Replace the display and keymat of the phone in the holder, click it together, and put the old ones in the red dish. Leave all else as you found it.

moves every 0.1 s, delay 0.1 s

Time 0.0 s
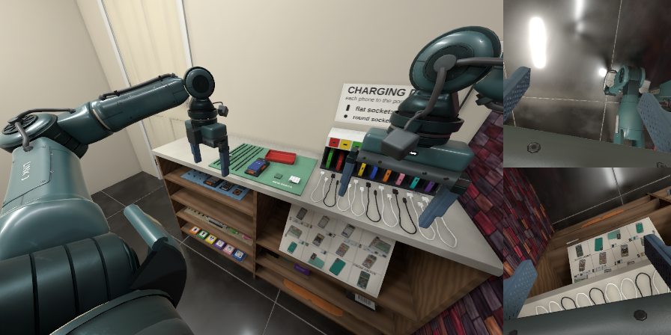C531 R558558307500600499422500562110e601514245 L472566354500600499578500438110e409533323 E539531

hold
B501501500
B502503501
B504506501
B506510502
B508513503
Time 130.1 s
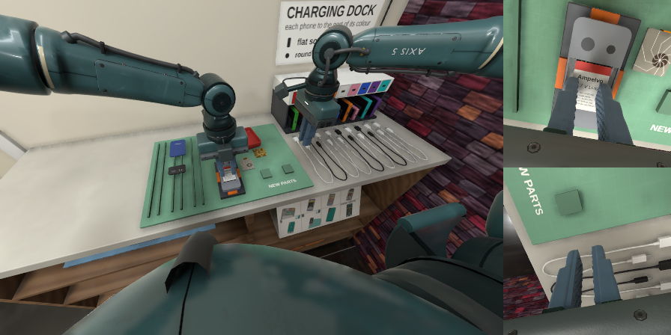C548 R538579342500600500472500596012e605517306 L484592327500600500596500528020e427510288 E485547

L473496505
L461500507e473499490
L455500508e471500488
L453500509e470502486
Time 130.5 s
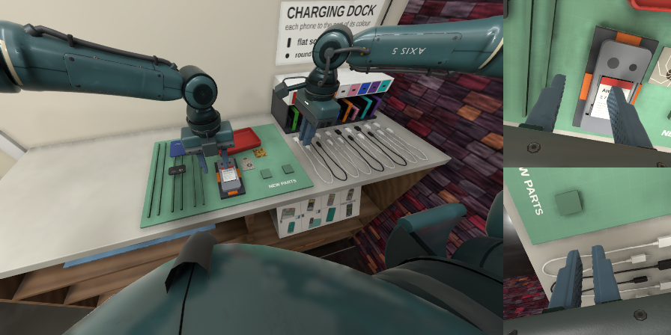C548 R538579342500600500472500596012e605517306 L473590329500600500596500528048e419510285 E485547

L453500509e472504486
L455500509e475504487
L460500508e479504488
L472504505
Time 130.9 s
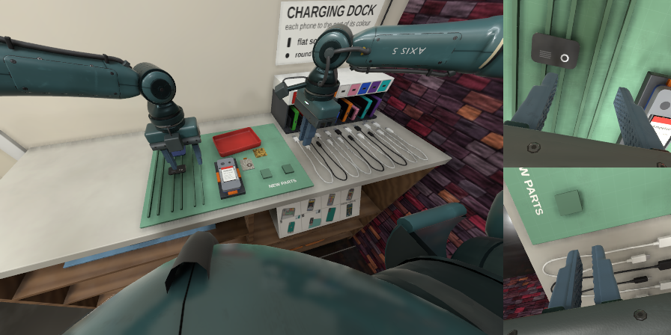C548 R538578342500600500472500596012e605517306 L453590332500600500596500528059e406511279 E485547

L485506503500499500500
L494504501
L497502500
hold
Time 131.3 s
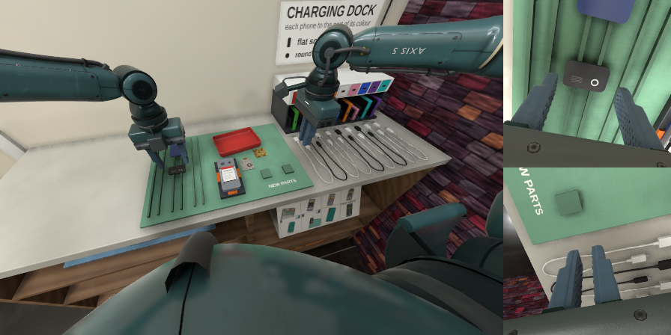C548 R538578342500600500472500596012e605517306 L445591333500600500596500528059e402513277 E485547

hold
hold
L500508501
L500515502
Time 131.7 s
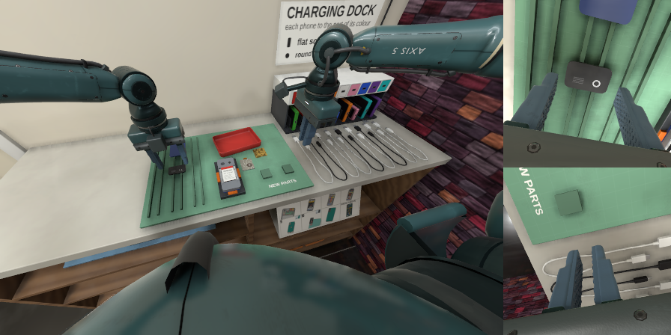C548 R538578342500600500472500596012e605517306 L444592334500600500596500528059e402513277 E485547

L500516501
L500511500501500500500
L500506500
hold
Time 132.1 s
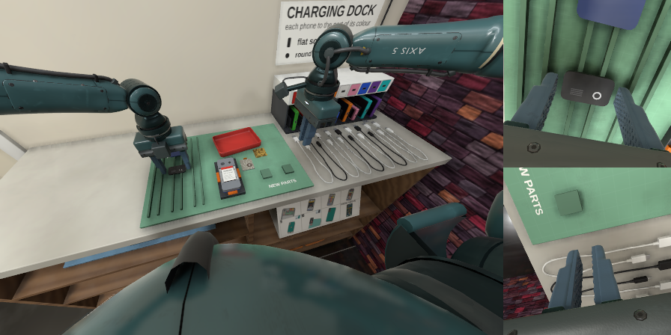C548 R538578342500600500472500596012e605517306 L444598334500600500596500528059e402516279 E485547

L500500500
L500500500500500500460
L500500500500500500460
L500500500500500500460
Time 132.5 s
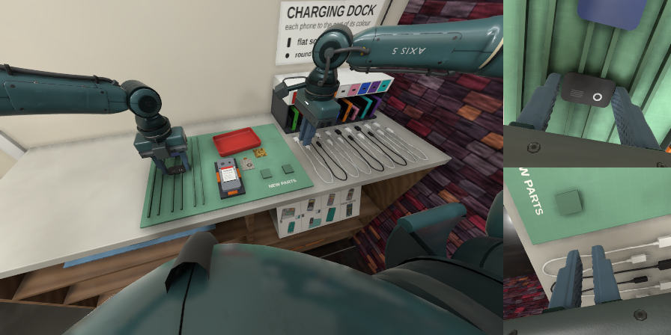C548 R538578342500600500472500596012e605517306 L444598334500600500596500528050e402516279 E485547

L500500500500500500490
L500500500500500500490
L500500500500500500490
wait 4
L502487500
L506475500e504486497
L521477500e513486503
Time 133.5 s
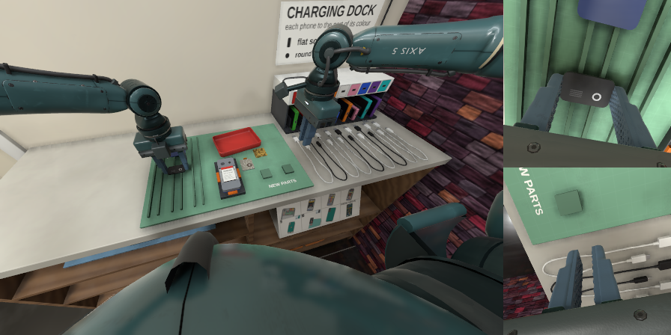C548 R538578342500600500472500596012e605517306 L445596334500600500596500529049e402515278 E485547

L537487500e523492512
L546494500499501500500e528495515
L548496500e531497516
L546497500e530499514
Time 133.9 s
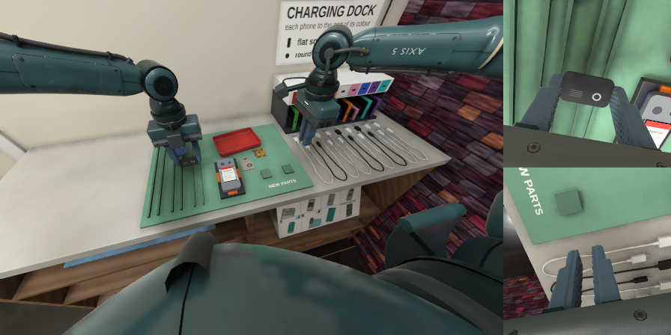C548 R538579342500600500472500596012e605517306 L456589334500600500596500528049e411511282 E485547

L541498500e527501512
L531498500e521500508
L520499500e514500505
L511499500e507499502
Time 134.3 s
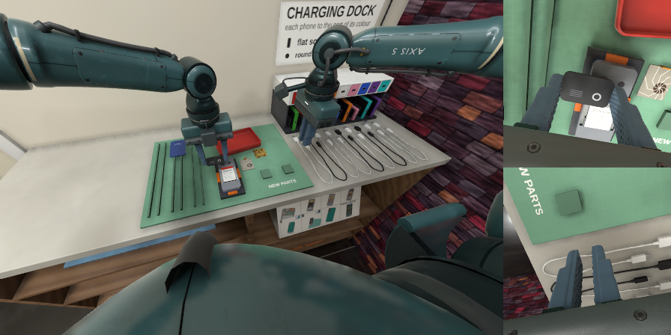C548 R538579342500600500472500596012e605517306 L476588334500600500596500528049e423511287 E485547

L505500500
hold
hold
hold
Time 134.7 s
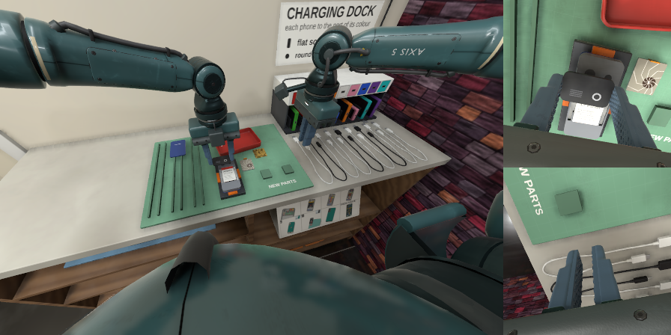C548 R538579342500600500472500596012e605517306 L479588335500600500596500528049e425511288 E485547

L504506507
L507512513
L505514510
L502511503
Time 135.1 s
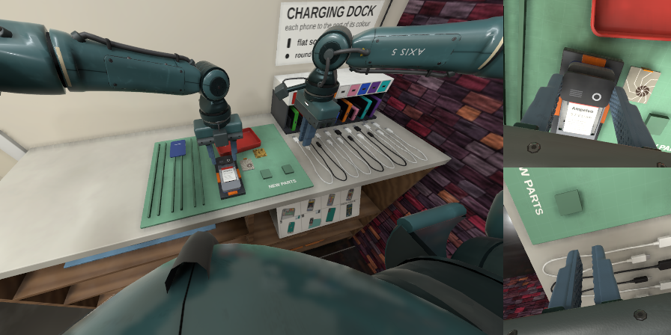C548 R538579342500600500472500596012e605517306 L481591338500600500596500528049e427513290 E485547

L500507500501500499500
hold
hold
L500501500
L500500500499500500510
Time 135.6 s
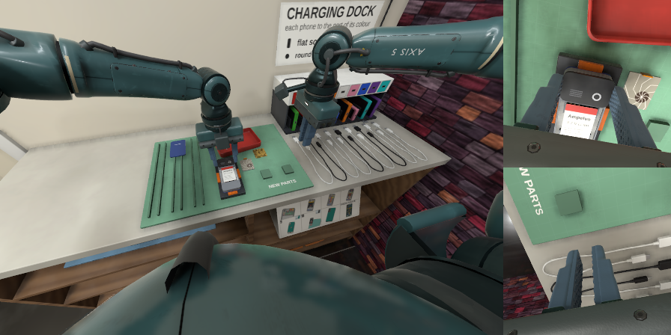C548 R538579342500600500472500596012e605517306 L481593338501600501596499528049e428515291 E485547

hold
hold
hold
L500499500
L500496500
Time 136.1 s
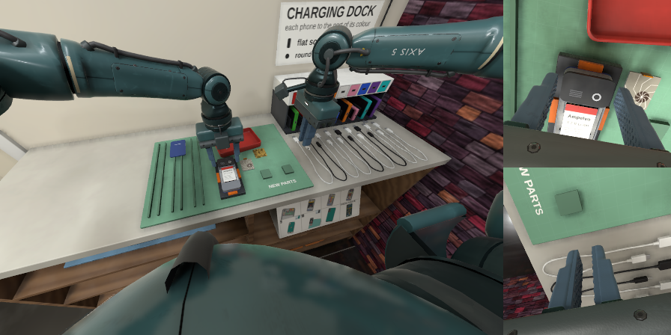C548 R538579342500600500472500596012e605517306 L481593338501600500596499528059e428515291 E485547

L499493500500500501461
hold
hold
hold
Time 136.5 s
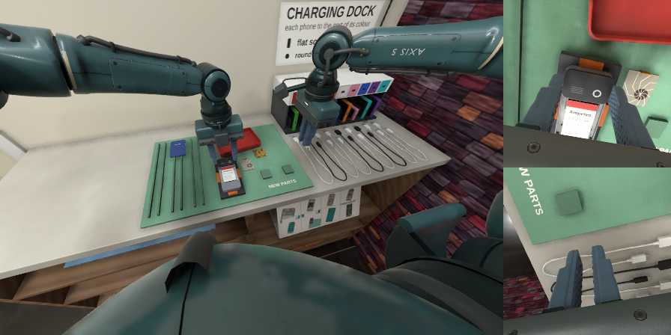C548 R538579342500600500472500596012e605517306 L481591338500600500596500528047e428514291 E485547

hold
hold
hold
L501503499
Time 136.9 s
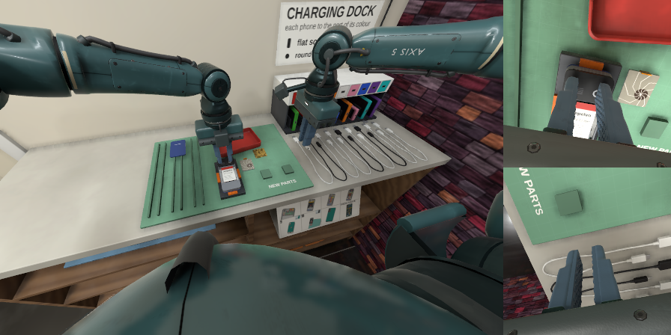C548 R538579342500600500472500596012e605517306 L481591338500600500596500528020e428514291 E485547

L500506499
L499509500
L499512500
L498515499
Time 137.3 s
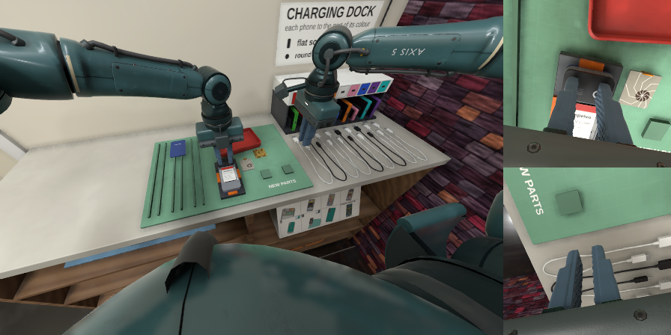C548 R538579342500600500472500596012e605517306 L481593338500600500596500527020e428515291 E485547

L498518499
hold
hold
L498519499
L499514500e502503501
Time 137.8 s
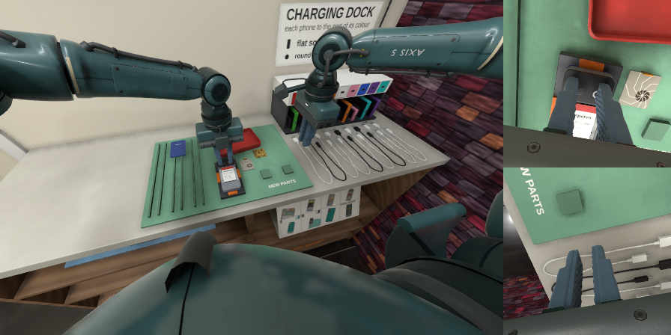C548 R538579343500600500472500596012e605517307 L481593339500600501596500528020e428516292 E485547

L499507500e502500500
L500499501e501498499
L500493501
L492491505501500500539
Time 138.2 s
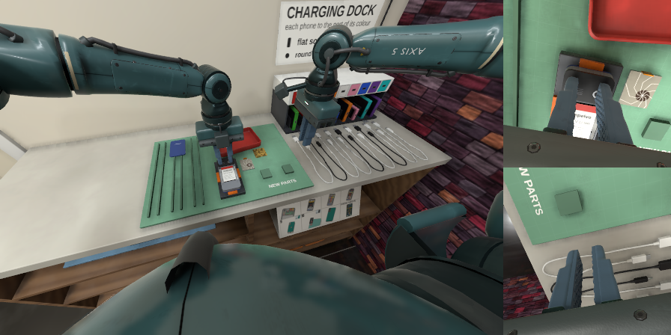C548 R538579342500600500472500596012e605517306 L481592338500600500596500528020e429514291 E485547

L477494511
L462498518
L454500523
L451501524e482508497
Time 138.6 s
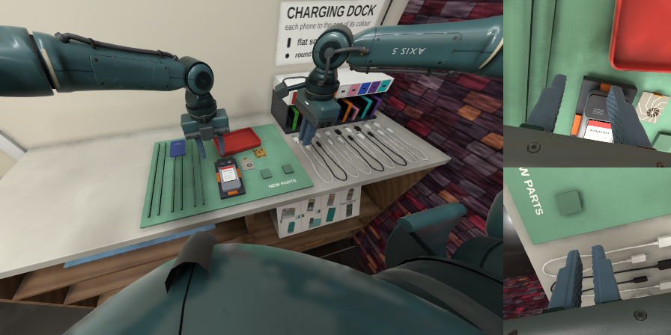C548 R538578342500600500472500596012e605517306 L472590342500600500596500527043e423515289 E485547

L450501524500499500500e485507497
L451500524e488509498
L452500524
L461502520
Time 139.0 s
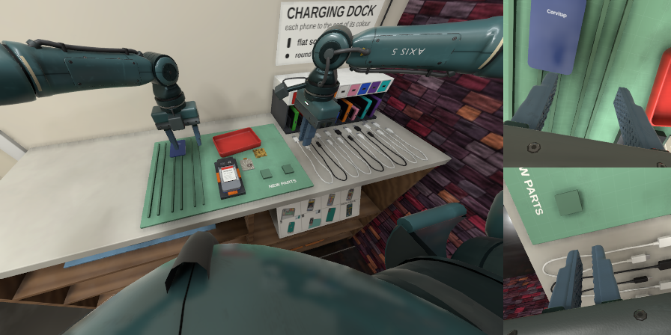C548 R538579342500600500472500596012e605517306 L447590354500600500596500528059e416519288 E485547

L475505513
L487505507
L494502503
hold
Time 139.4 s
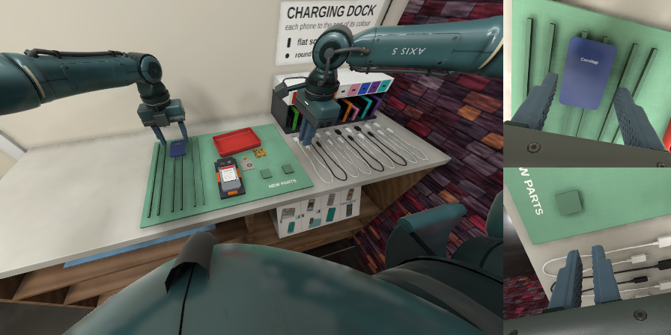C548 R538579342500600500472500596012e605517306 L437591359500600500596500528059e415524289 E485547

L500501500
hold
hold
hold
L500508500
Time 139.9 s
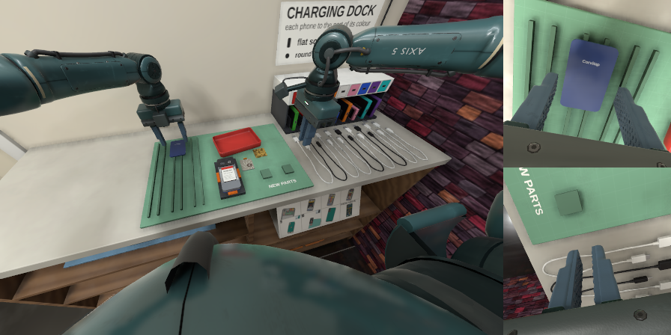C548 R538579342500600500472500596012e605517306 L437591359500600500596500528059e415524289 E485547

L500516500
L500516500
L500511500
hold
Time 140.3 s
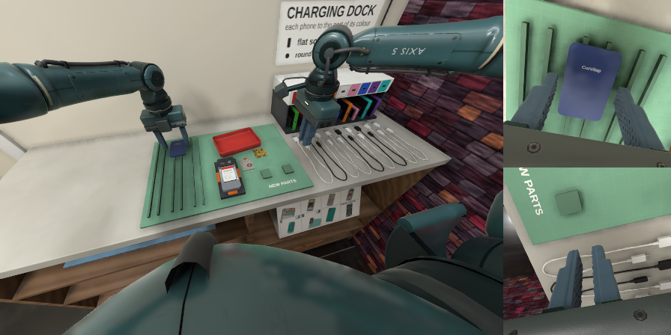C548 R538579342500600500472500596012e605517306 L437596359500600500596500528059e415526289 E485547

L500502500
hold
L500500500500500500460
L500500500500500500460
L500500500500500500460
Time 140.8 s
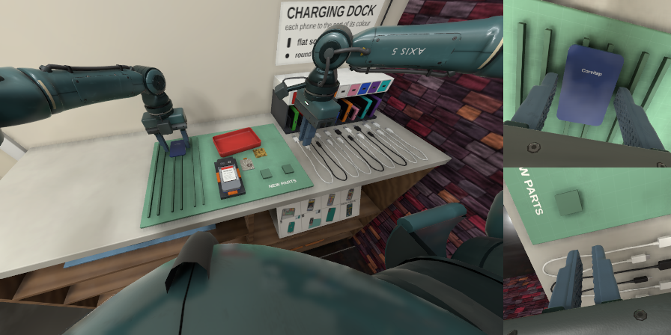C548 R538579342500600500472500596012e605517306 L437598359500600500596500528059e415527289 E485547

L500500500500500500460
L500500500500500500490
L500500500500500500490
L500500500500500500490
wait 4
L503485497e500488497
L508472492e498479494
